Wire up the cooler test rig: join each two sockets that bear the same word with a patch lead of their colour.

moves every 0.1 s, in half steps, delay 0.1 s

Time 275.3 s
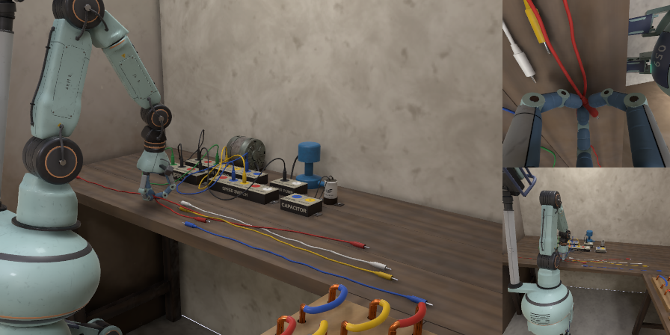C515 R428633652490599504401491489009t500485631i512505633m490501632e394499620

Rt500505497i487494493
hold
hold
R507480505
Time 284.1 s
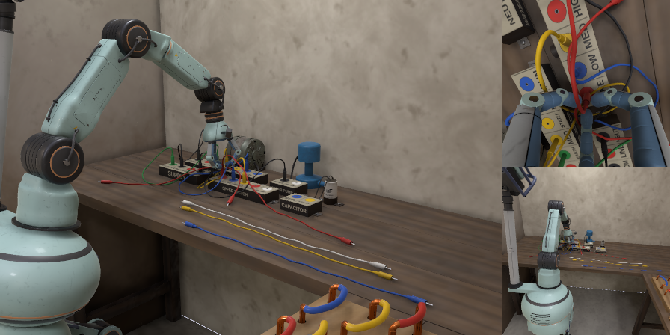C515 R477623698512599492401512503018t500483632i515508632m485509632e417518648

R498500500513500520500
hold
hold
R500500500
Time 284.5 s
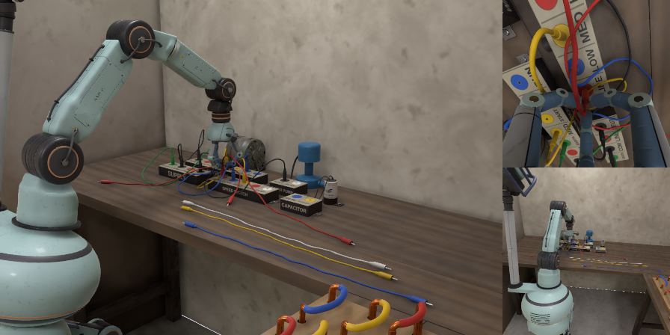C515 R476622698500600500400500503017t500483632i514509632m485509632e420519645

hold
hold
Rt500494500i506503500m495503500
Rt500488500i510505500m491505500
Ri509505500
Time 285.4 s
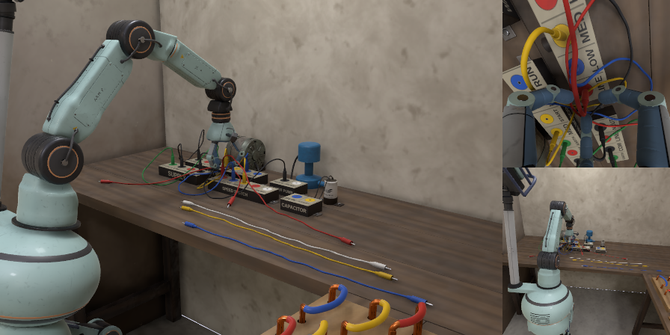C515 R476622698500600500400500503039t500472632i524514632m477514632e420519645

hold
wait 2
R500498500
R500492500
R500484500
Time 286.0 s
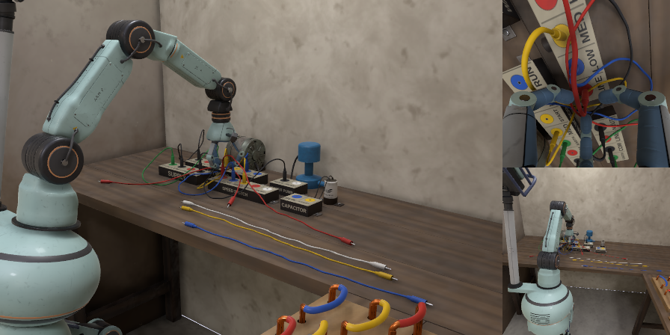C515 R476622698500600500400500503039t500472632i524514632m476514633e420519645

R500470500
R500458500
R496448497
R495440493
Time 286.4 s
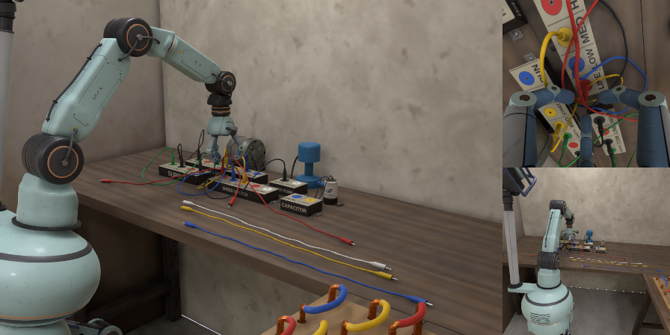C515 R476616698500600500400500503039t500472632i524514632m476514633e418517644

R491436491
R489444488
R493468493
hold
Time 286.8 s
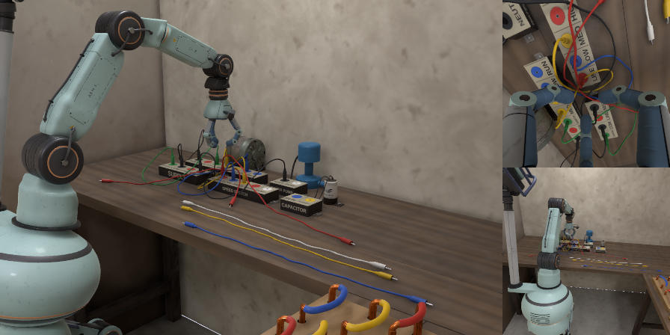C515 R474603696500600500400500503039t500472632i524514632m476514633e414512640

hold
hold
R488488513503510505500t500495501i505503502m495503502
R476480525507522509500t500491508i512507513m488507513
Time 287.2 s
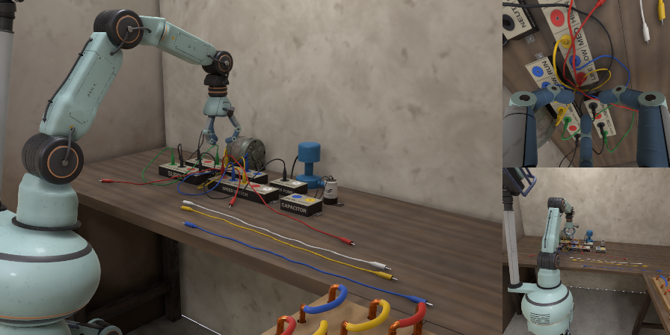C515 R474602696500600500400500503039t500472632i524514632m476514633e414512639

R476484527512540518500t500475513i523513513m477513513
R481492524517556525500t500469511i531518509m469518509
R483500520516562528500t500464506i533519503m467520503
R483504518514564528500t500472502i524514500m476514500
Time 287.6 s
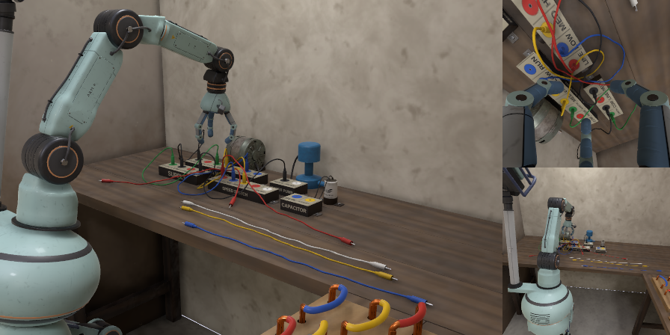C515 R469599702489599510406487531091t500448645i547527646m453527646e414512639

R485512518512564528500t500481499
R486520516510560528500
R488530511507540519500
R491534507503518508500
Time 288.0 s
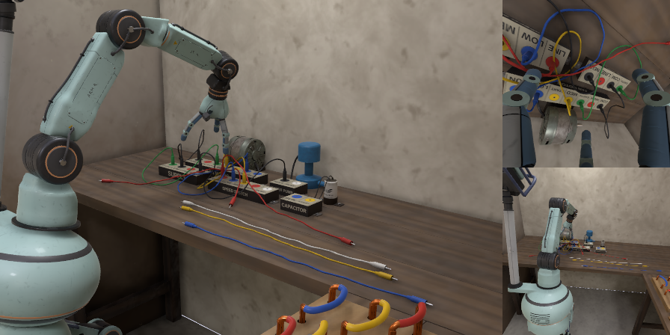C515 R465601706478594527435465568142t500419647i571541646m429541646e416512638

R495522505501506504500
hold
hold
hold
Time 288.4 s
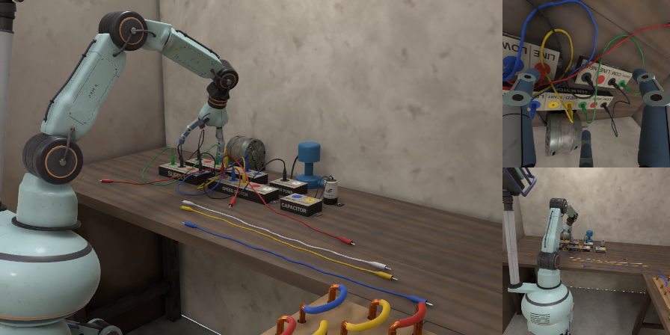C515 R464606707476592531443461572142t500418647i571541646m429541646e417513638

hold
R504522499
R505544497500498498500
R503552496
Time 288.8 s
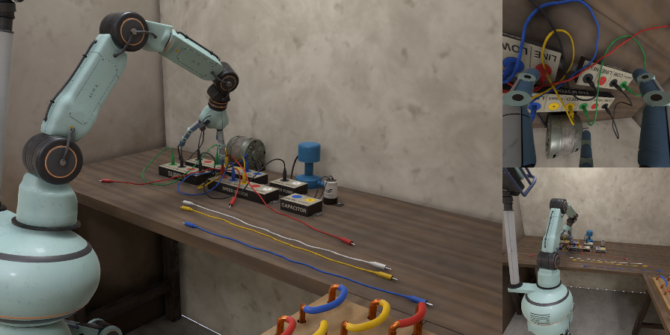C515 R465609707476592530443461572142t500418647i571541646m429541646e417514639

R500548498
R502538500
R500526502
R491514505
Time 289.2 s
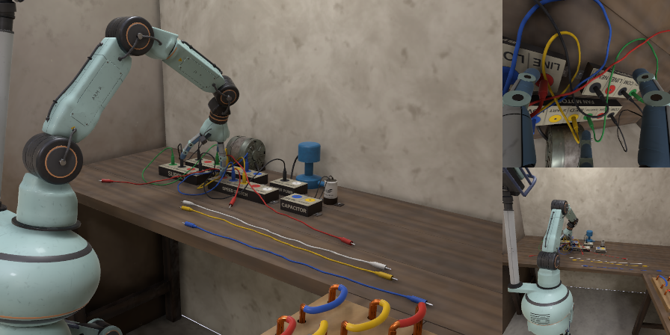C515 R465618707476592530442461572142t500418647i571541646m429541646e420516641

R483504508
R480500511
R482500514
R484500514
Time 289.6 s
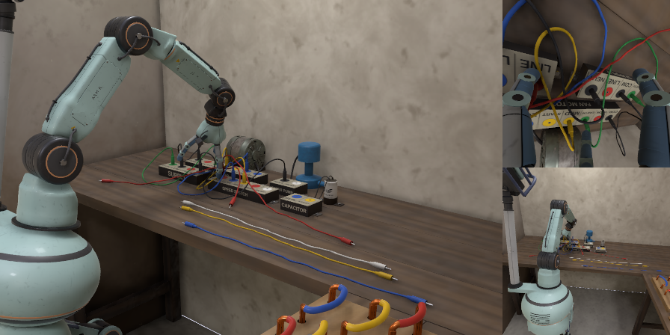C515 R461619709476592530442462572142t500418646i571541646m429541646e419516642

R484500516
R484500516
R486500516
R485500518
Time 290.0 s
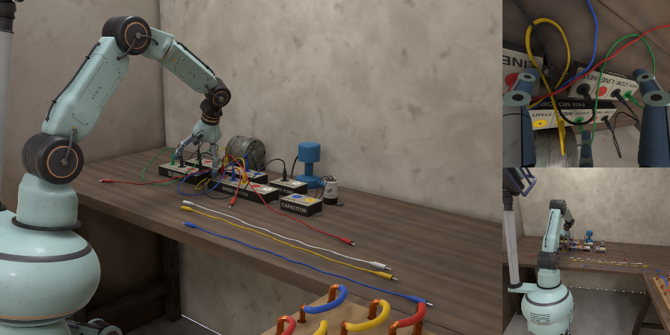C515 R458620712476592530442462572142t500418646i571541646m429541646e418516643

R485500518t500501500
R485500518
R488500516
R492498511
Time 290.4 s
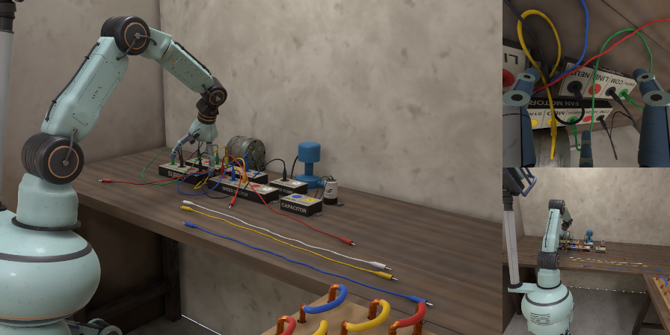C515 R455619716476592530442462572142t500418646i571541646m429541646e417516644

R497494504
R500484500
R500470498
R500454500
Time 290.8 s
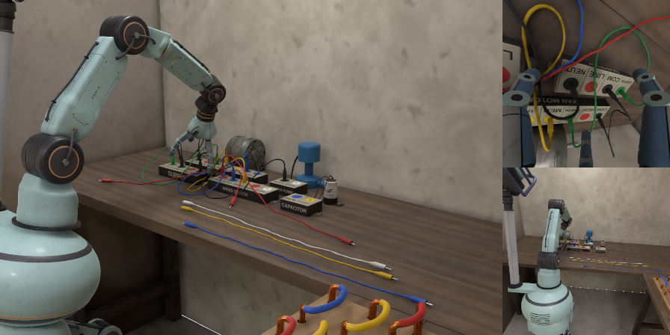C515 R454617717476592530442461572142t500418646i571541646m429541646e416516644

R500444500
R500444500
R500452500
R500472500
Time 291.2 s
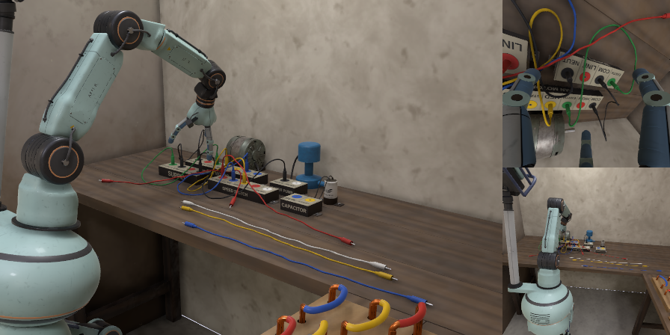C515 R454605717476592530442461572142t500418646i571541646m429541646e413513641

hold
hold
hold
R516488486498496498500t500512500i489494500m511494500
R536476471495488491500
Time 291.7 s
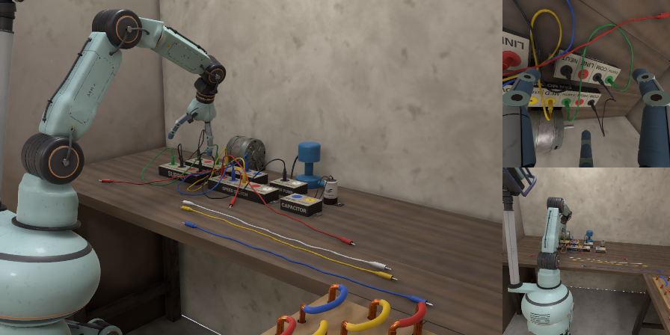C515 R454603717476592530442461572142t500418646i571541646m429541646e413512640

R552476457491470481500t500510500i490494500m510495500
R561488452486454472500t500507500i490494500m509495500
R561512454482444469500t500506500i490494500m510494500
R554534457478440469500t500505500i490494500m510494500
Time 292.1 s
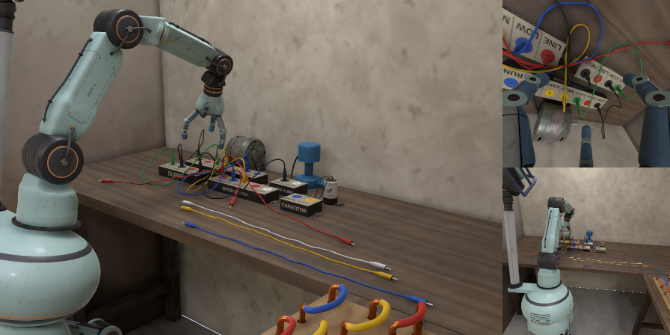C515 R465599708483596520424474560118t500432647i557533647m442534647e414512639

R543552466479444473500t500506500i490494500m510494500
R530562476483452479500t500507500i490494500m510494500
R520558485487470488500t500508500i490494500m510494500
R514544490495488495500t500509500i490494495m510494496
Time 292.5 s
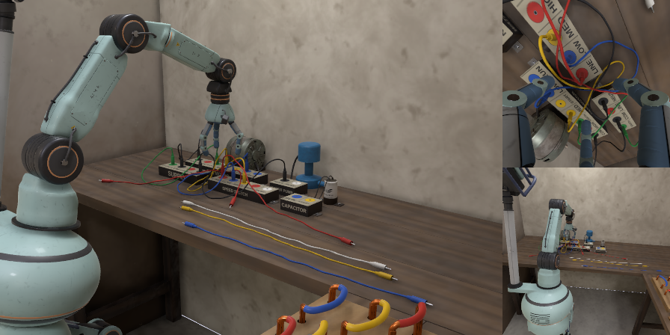C515 R475609700498600502403498525093t500441647i545526647m455526647e417515643

R507524493t500509500i490494491m510494491
Rt500509500i489494487m512493487
R500500500t500511495i490494491m510494490
Rt500512491i491495495m509495494
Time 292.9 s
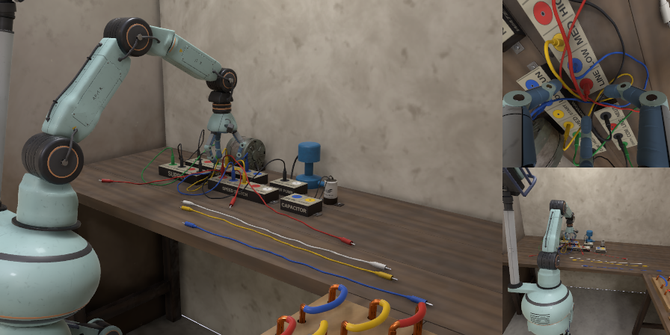C515 R477615698500600500402500519063t500452647i531518638m469518638e419517644

Rt500512488i491495498m508495498
Rt500512490i495497499m505497499
Rt500509495i496498500m504498500
Rt500507498
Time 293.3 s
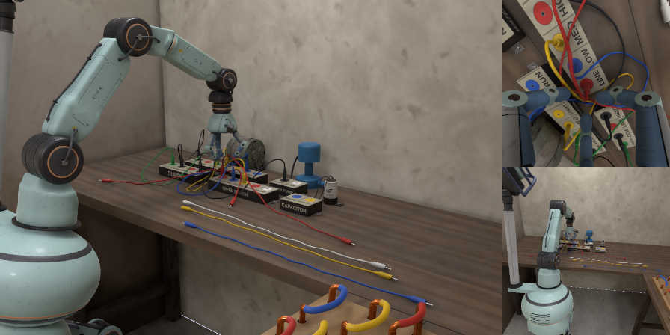C515 R477615699500600500402500520037t500468635i521512633m479512632e419517644

Rt500505499
Rt500505500i497498500m503498500
R500508500t500506500i496498500m504498500
R500520500t500505500
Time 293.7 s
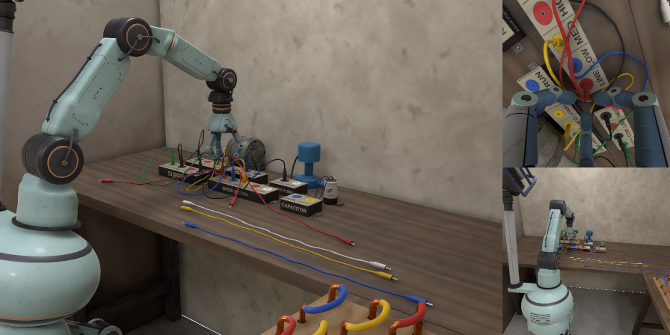C515 R477615699500600500402500520028t500476633i518511633m482511633e419517644

R500526500t500504500m502499500
R500522500t500501499i497498498m502498499
R500518500t500501500i500499500m500499500
R500514500t500502499i496498498m504498498
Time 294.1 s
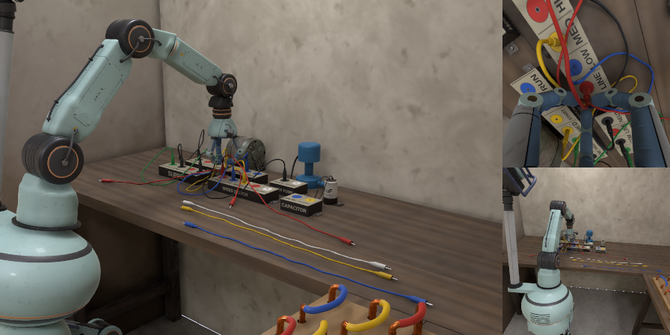C515 R477620699500600500402500520020t500481632i515509633m485509632e420518645

R500508500t500502500i501501500m500501500
Rt500501500
Ri502501501m498501501
hold
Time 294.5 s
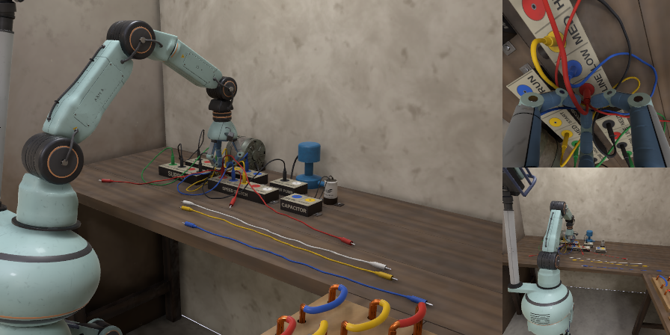C515 R477622699500600500402500520017t500483632i514508632m486508632e420519645

hold
Rt500505500i496497500m504498500
R500502500
Rt500505500i496497500m504497500
Rt500500499i498499499m501499499
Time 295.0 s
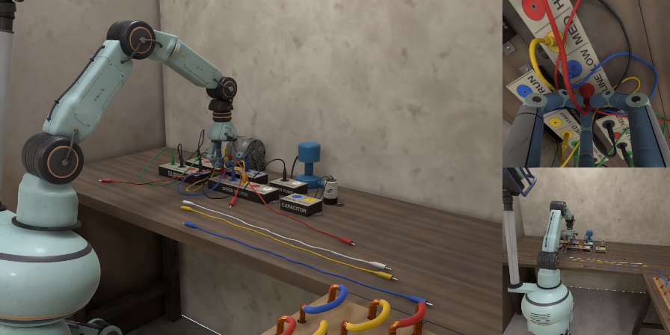C515 R477622699500600500402500520011t500487632i512507633m488507632e420519645

Rt500506496i491495494m509495494
Rt500501499i497499498m503499498
Rt500507496i491495493m509495493
Rt500511493i485492487m515492488
hold
Ri485492488
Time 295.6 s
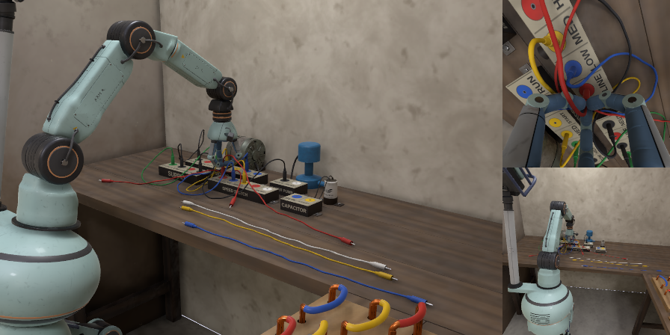C515 R477622699500600500402500520002t500491630i508505631m492505630e420519646

Rt500509494i486492489m513492490
Rt500508495i488493491m512493491
R500504500t500507496i489494492m511494493
R500508500t500506496i490495493m509495493
R500514500t500505497i492495494m508495495
R500520500i493496496m507496496
R500524500t500504498m506496496
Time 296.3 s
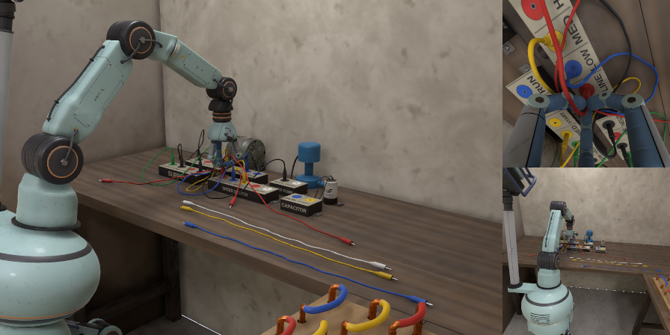C515 R477622699500600500402500520002t500491631i508504631m492505631e420519646

R500522500
R500526500m507496496
R500526500t500505498i491495494m508495495
R500528500t500507496i489494493m510494493
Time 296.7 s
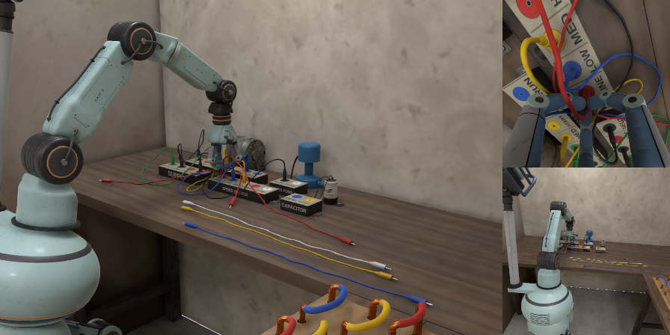C515 R477624698501600500402500520004t500490631i509505631m491505631e421520646

Rt500508496i487493492m512493492
Rt500510495i485492490m514492490
Rt500512493i483490487m517491487
Ri482490487
R500522500m517490487
R500512500
R500504500
R500498500i483491488m516491488
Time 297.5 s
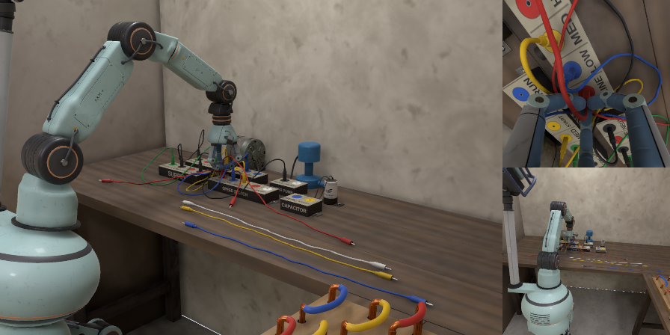C515 R477624698500600500402500520004t500491631i509505631m491505631e421520646

R500496500t500510494i485492489m514492489
Rt500508494i487493490m512493490
Rt500506496i490495493m510495493
Rt500504497i493496495m507496495
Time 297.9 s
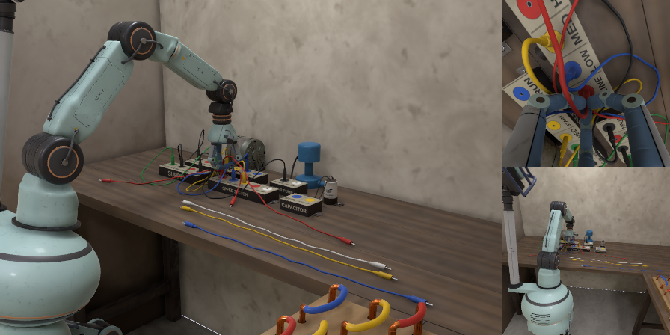C515 R477624698500600500402500520003t500491632i509505632m491505632e421520646

Rt500503498i494497497m505497497
Rt500502498i495498497m504498497
Rt500495500i502501499m498502499
Rt500486502i511507500m489507500
Rt500482502i515509501m485509501
Ri513508501
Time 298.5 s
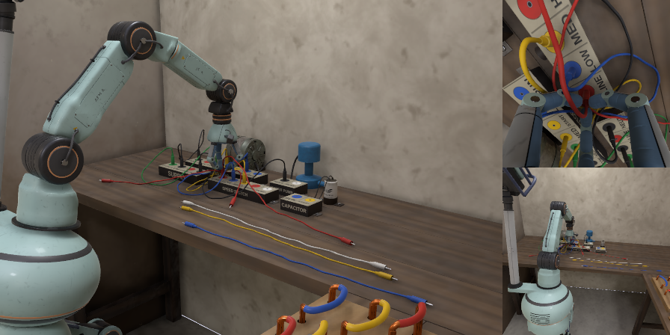C515 R477624698500600500402500520018t500481633i514508632m486508632e421520646

Rt500494500
Rt500498499m497502500
hold
Rt500500499
hold
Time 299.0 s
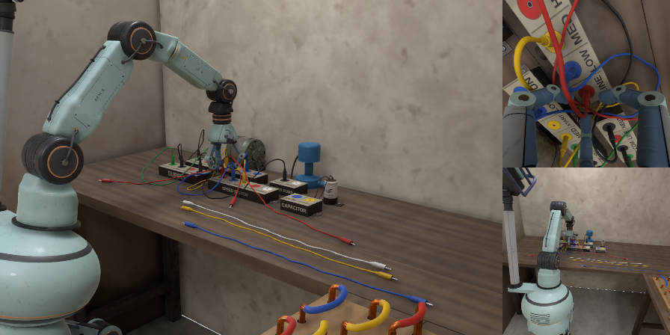C515 R477624698500600500402500520040t500472632i524514633m476514633e421520646

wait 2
R500496500
R500490500
R500480500
R500468500
R500456500
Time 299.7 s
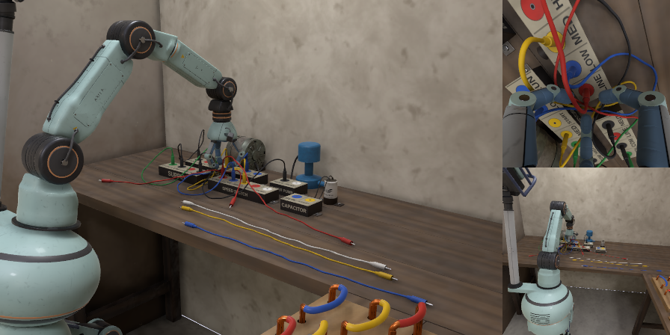C515 R477621698500600500402500520040t500472632i524514633m476514633e420519645

R496444497
R493440493
R491438489
R488442486
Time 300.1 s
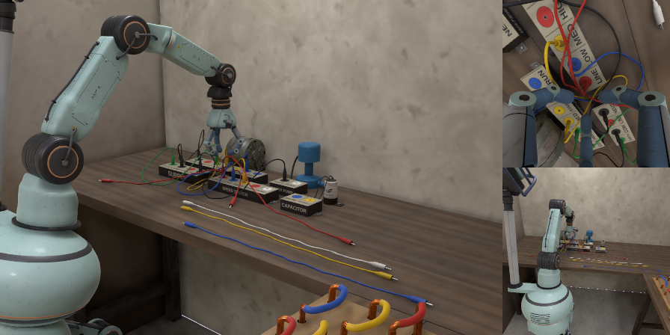C515 R476610698500600500402500520040t500472632i524514633m476514633e417515642

R486450484
R486462484
R489478488
R495490495
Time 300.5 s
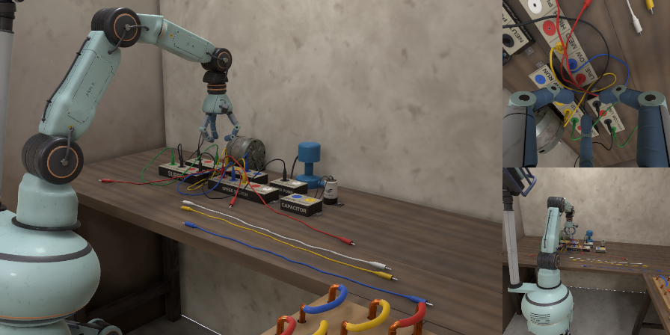C515 R473599694500600500402500520040t500472632i524514633m476514633e412510638

R498498498
hold
R500500500
hold
R505502491500502500500t500505501i495497500m505497500
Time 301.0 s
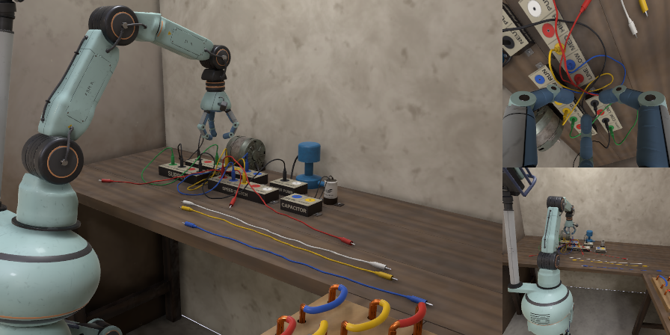C515 R473598694500600500402500520040t500472632i524514633m476514633e411510637

R520506470500508500500t500505501
R537510449500520498500t500505500
R552512430500538498500t500501498i497498498m503498498
R558514419498552498500t500500499i499499500m501499500
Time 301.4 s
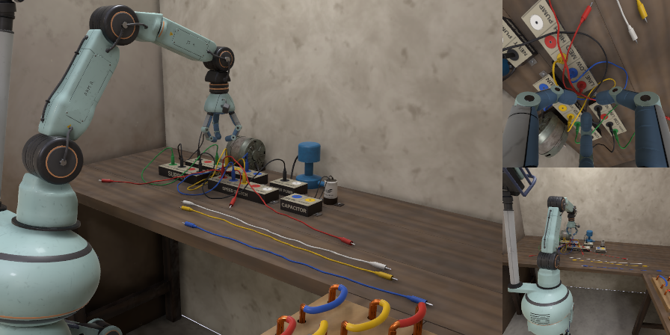C515 R477599687501600500404501527030t500477633i520512633m480512633e412509635

R562516414498562498500t500501499i496498498m504498498
R562516414498568498500t500505498i492495496m508495496
R562516414498576498500t500501501i501500501m499501501
R560516417499576496500i503502502
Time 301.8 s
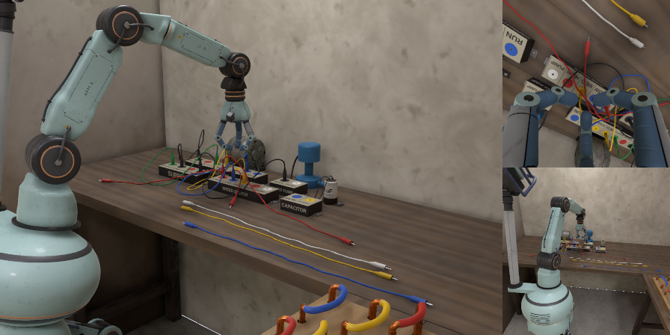C515 R491602669501600499426502567022t500479631i516509631m484509631e417510631

R558514419499578496500
R555514421499578496500
R555514425499578496500m499500500
R555514425499578496500
